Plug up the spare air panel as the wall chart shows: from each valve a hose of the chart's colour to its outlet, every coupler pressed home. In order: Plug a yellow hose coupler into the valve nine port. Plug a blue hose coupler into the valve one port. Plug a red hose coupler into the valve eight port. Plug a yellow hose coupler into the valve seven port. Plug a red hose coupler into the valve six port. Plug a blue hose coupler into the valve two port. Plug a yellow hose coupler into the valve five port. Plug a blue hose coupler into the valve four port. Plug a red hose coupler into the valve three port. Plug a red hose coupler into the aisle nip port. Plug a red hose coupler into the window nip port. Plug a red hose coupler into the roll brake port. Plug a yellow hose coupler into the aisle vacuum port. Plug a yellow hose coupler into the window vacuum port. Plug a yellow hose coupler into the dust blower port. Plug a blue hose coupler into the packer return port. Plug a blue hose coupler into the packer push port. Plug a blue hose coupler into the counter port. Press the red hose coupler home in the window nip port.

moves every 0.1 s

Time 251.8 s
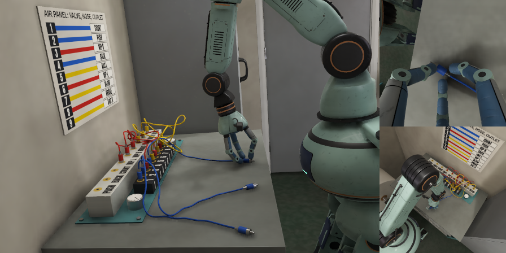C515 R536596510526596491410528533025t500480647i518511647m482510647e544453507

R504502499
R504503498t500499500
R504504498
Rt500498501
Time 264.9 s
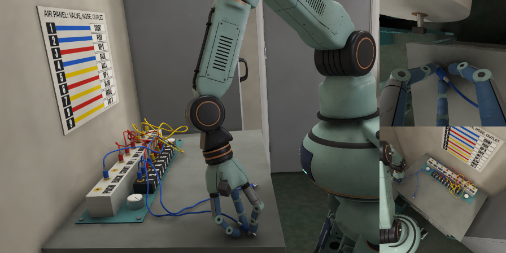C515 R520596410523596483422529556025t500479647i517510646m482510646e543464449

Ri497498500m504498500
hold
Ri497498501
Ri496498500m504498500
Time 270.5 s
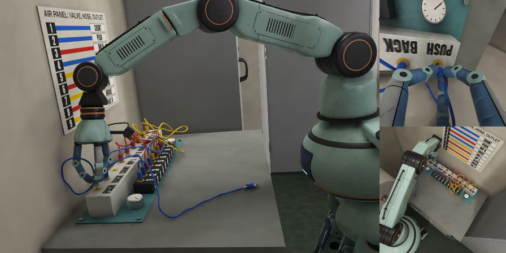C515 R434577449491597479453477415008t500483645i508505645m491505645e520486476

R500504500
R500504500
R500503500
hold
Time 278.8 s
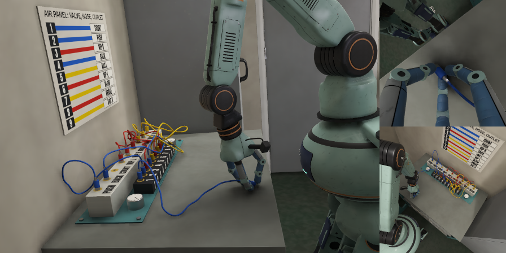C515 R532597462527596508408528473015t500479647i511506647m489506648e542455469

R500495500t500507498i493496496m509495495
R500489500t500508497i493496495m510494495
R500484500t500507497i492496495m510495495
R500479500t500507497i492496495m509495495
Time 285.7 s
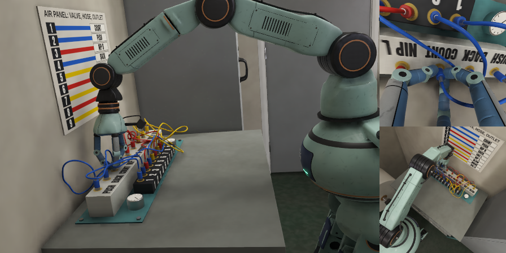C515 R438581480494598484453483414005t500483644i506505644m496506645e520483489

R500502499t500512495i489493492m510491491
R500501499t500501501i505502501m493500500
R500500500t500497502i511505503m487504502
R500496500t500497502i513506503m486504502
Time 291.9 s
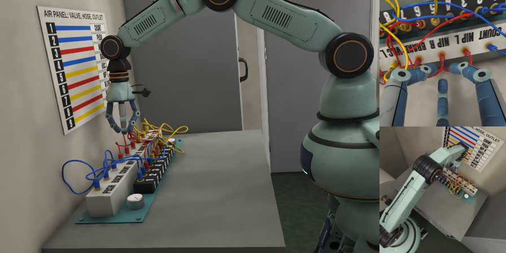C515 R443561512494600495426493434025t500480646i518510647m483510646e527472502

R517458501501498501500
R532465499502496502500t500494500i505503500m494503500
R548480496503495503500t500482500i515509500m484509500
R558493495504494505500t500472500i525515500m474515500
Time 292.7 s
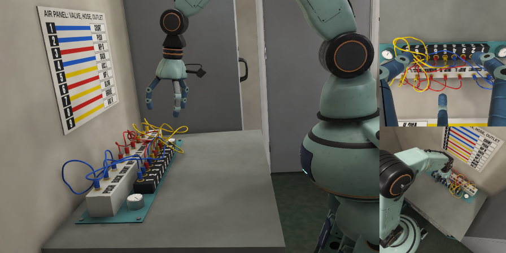C515 R484549508481598503438490422107t500438647i553531647m447530647e563438495

R537504496501497501500
R526503497
R513502499
hold
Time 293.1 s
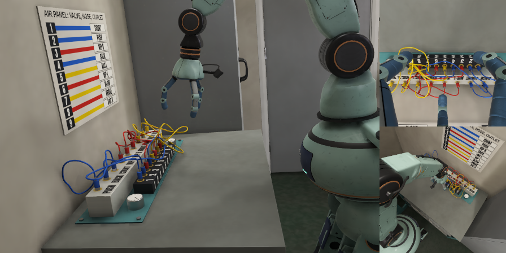C515 R493550507480598503439490421109t500437647i554532647m446531647e572434494

R500500500500500500500
hold
hold
R489500501t500507500i495497500m505498500
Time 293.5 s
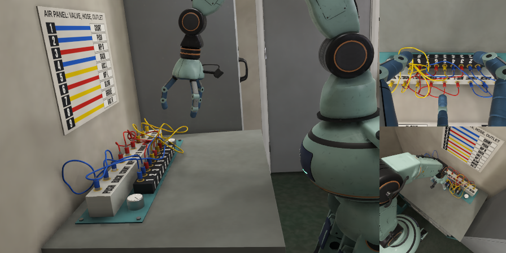C515 R493550507480598503439490421109t500437647i554532647m446531647e572434494

R476500501499501499500t500514500i490494500m510495500
R465500502498503498500t500512500i490494500m510494500
R457499503497504497500i490494500m510494500
R450499504496505497500t500503500i490494500m510494500
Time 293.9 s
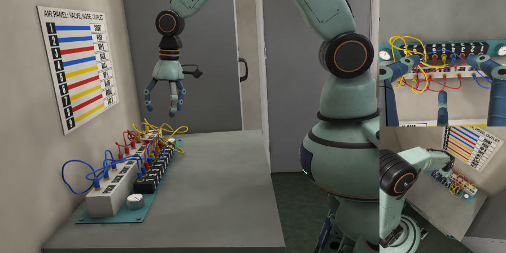C515 R476550509484599500435490424084t500450647i543525647m457525647e560440496

R445501504495506497500t500502500i490494500m510494500
R443502504494506496500t500504500i490494500m510494500
R443505504494506497500t500511500i490494500m511494500
R447514504496505498500t500512500i490494500m511494500
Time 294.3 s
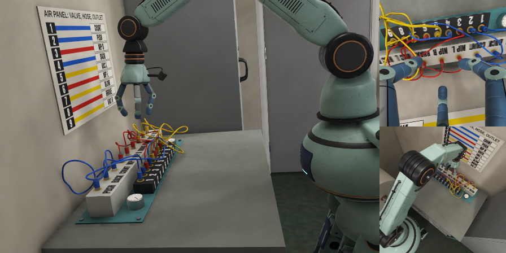C515 R452551511490599493428488431061t500457647i532518647m469518647e540455500

R455524503497504499500t500512500i490494500m511494500
R473533502498503500500t500513500i490494500m511494500
R492536501t500513500i490494500m505497500
R500531500t500513500i495497500m505497500
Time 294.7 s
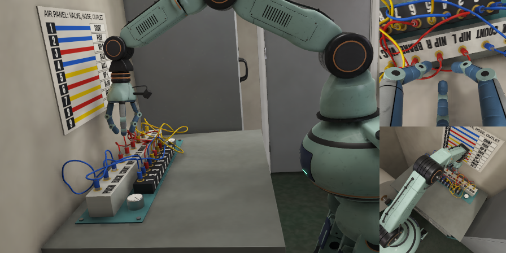C515 R442566512491599491426487434034t500473647i520512647m479512647e528471503

R501524499t500506500i496498500m504498500
R500513500t500502499i498499499m503498499
R500504500t500505498i493496497m507496497
Rt500502500i499499500m501499500
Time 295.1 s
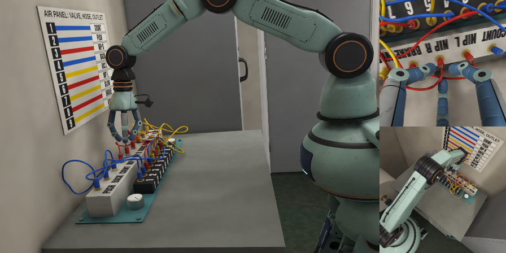C515 R442570512490599491426487434022t500479646i516509645m484509646e526473503

hold
R500501500t500503501i499500502m501499502
R500506500t500505498i494497497m507496497
R500511500t500503500i498499500m502499500
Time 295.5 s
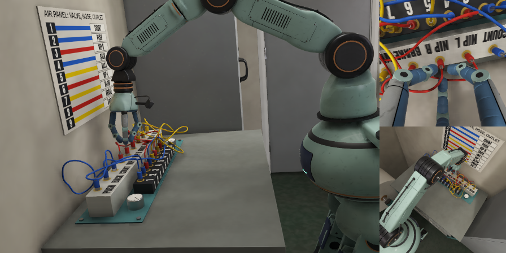C515 R443572512490599491426487434016t500483646i513508645m487508646e526474503

R500513500t500507497i492495496m509495495
R499512500500499501500t500498501i502501501m498501501
R500512500t500504499i495497498m505497498
R500512500t500497501i504502502m496502502
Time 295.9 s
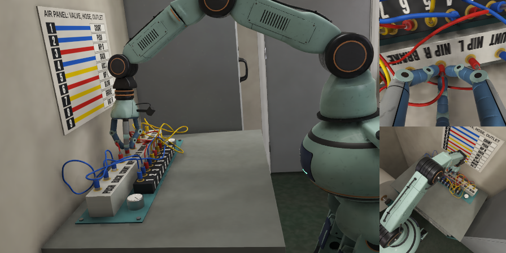C515 R442577512489599491427486434011t500485646i511506645m489506645e525476503

R500508500t500499501m497502502
Rt500498501m496502502
hold
Rt500505500i497498500m504498500
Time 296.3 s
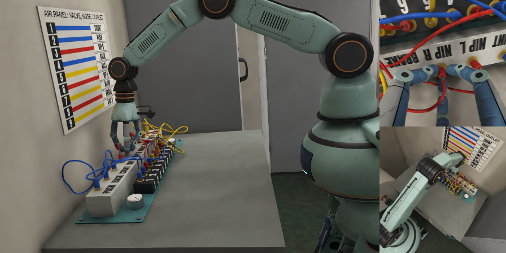C515 R442579512490599491427486434017t500484647i514508646m486508647e524477503

Rt500505500
Rt500505500i496498500
Rt500499500i496498501m500499500
R500500500t500506497i494497497m507495496
Rt500517491i482490488m520488487
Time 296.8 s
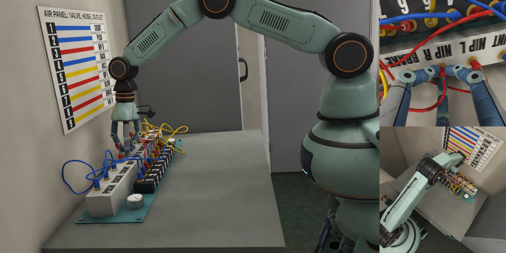C515 R442579512490599491427486434010t500486647i511506647m488507647e525477503

Rt500525486i473485478m529483478
Rt500520489i478487484m524486483
hold
R499502500
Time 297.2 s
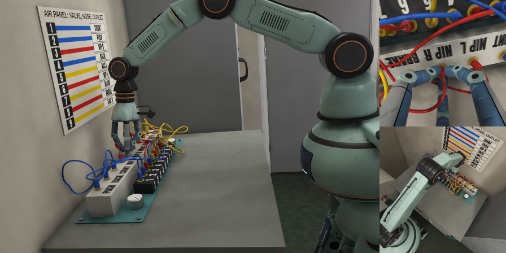C515 R442579512490599491426486434008t500488646i510506646m489506646e524477503

R499505500
R500508500t500520488i477487483m525485482
R500510499t500522487i474485480m528483479
Rt500524485i472484477m530482476
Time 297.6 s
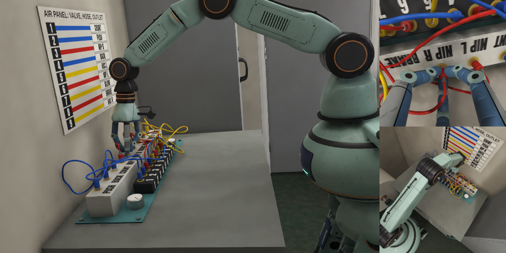C515 R443580512489599491427486434007t500489646i510506646m490507646e524477503

Rt500525484i471483476m531481474
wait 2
R499505500t500522486i474485479m528483477
R500502500t500510493i486492490m515490489
R500501500t500496499i502501499m499500498
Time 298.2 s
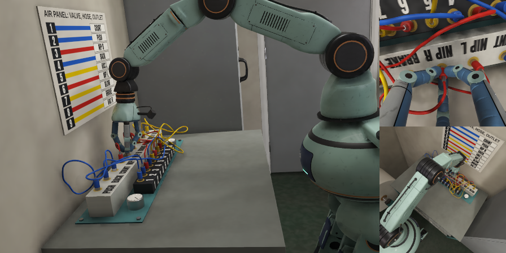C515 R443579512489599491427486434008t500489646i510506646m490507646e524477503

R500500500t500491501i508504501m493503500
R501495500t500491502i508505502m492504501
R501490501t500492502i508505502m492504502
R501492501t500498501i503502501m497502501
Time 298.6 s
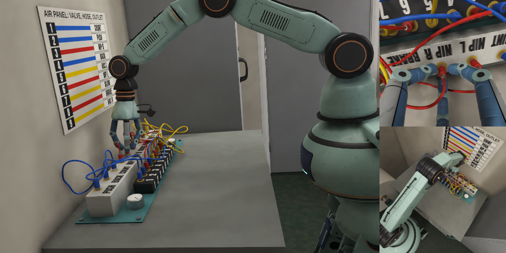C515 R443577512489599491427486434025t500479647i517510647m483510646e525476503

hold
Ri499499500m501499500
hold
hold
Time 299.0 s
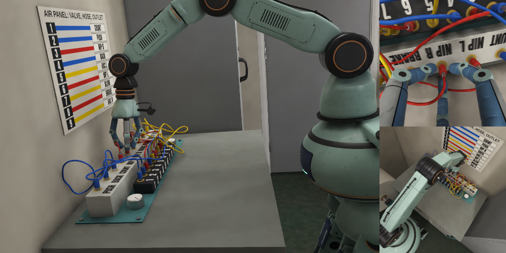C515 R443577512490599491427486434025t500479647i518510647m482510647e525475503

hold
hold
hold
hold
R501488501
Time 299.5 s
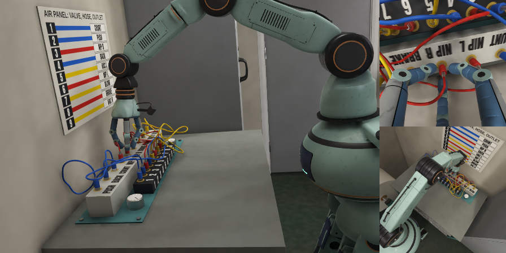C515 R443576512490599491427486434025t500480647i518510647m482510647e525475503

R502475502
R504463504
R507457504
R517457503501499500500
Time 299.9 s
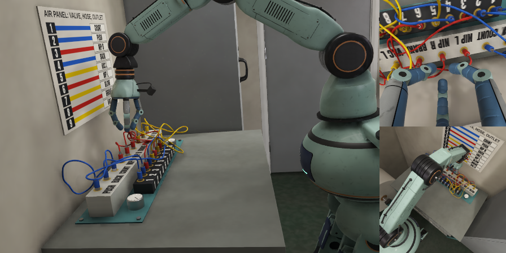C515 R446559514489599491427486433025t500480647i518510647m482510647e530468503

R531464500502497501500t500495500i504503500m496503500
R546476496504496503500t500483500i515509500m485509500
R555488493505494503500t500474500i524514500m476514500
R560495492506493503500t500465500i532518500m468518500
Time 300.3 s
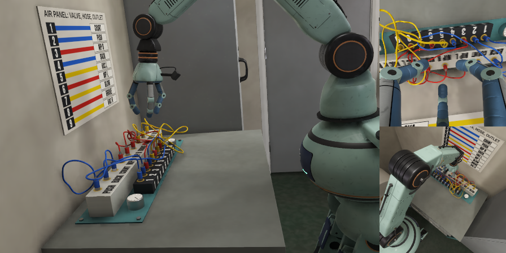C515 R467550511485599497432487427062t500460648i533519647m467519647e548449499

R558498492506494503500t500472499i526515499m474515499
R553499492505495503500
R545500493503496502500m493504499
R535501495502497501500
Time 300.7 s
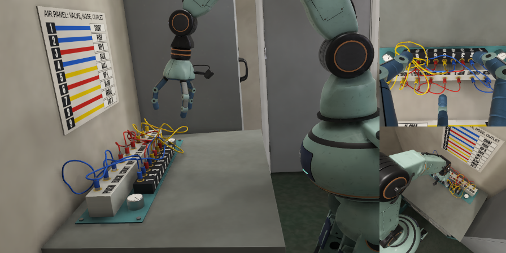C515 R488550508480598502438489422109t500438647i554531646m446531646e567437495

R525501497
R513501499
R504500500
hold
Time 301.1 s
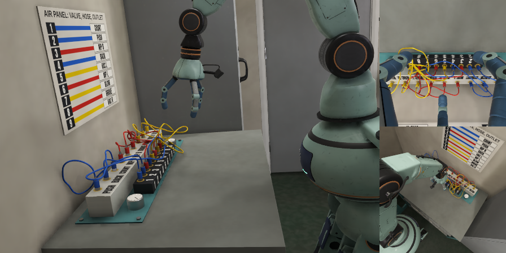C515 R493550507480598502439489422110t500437647i555531646m446531646e572434494

hold
hold
hold
hold
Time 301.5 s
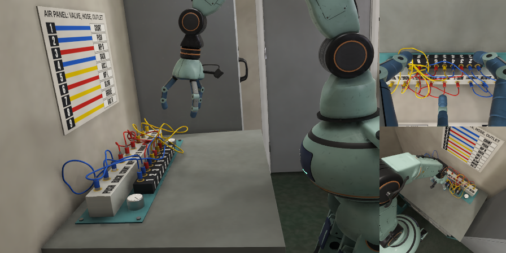C515 R493550507480598502439490422110t500437647i555531646m446531646e572434494

hold
hold
hold
hold
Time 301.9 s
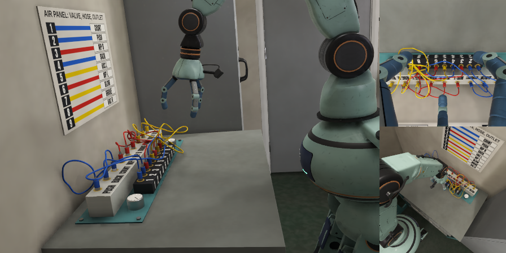C515 R493550507480598502439490422110t500437647i555531646m446531646e572434494

done
